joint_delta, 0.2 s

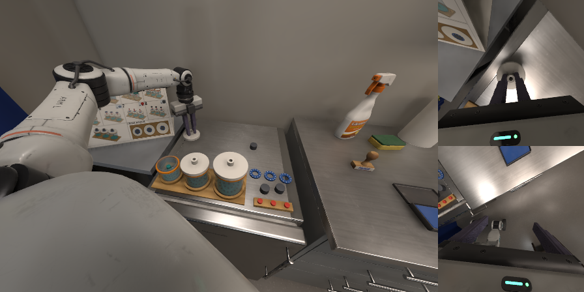R joints -22 132 35 107 -51 84 -138, 400 -300 245, 0 0 -100, -11 -99 0, 128. L joints 104 65 -116 67 -79 79 -104, 494 538 45, 1 0 -100, 97 -23 0, 21. Torso joints 353. Base. Head 40 42. Camera 134 54 479, 57 48 -67, 64 -76 0

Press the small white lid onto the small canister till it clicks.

R501500500501500500500500 L565568508624465556563491 B500500500 E499500
